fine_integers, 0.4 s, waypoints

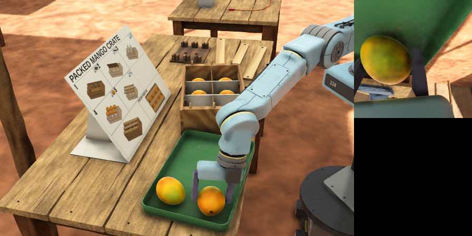R 774 296 34, 22 20 -96, -94 31 -15, 72. Camera 1093 902 708, -27 -80 -54, -94 35 -4
77395,29610,3438,-16917,22834,436,7186

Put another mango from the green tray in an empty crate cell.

77864,29721,2986,-16882,22796,432,7200
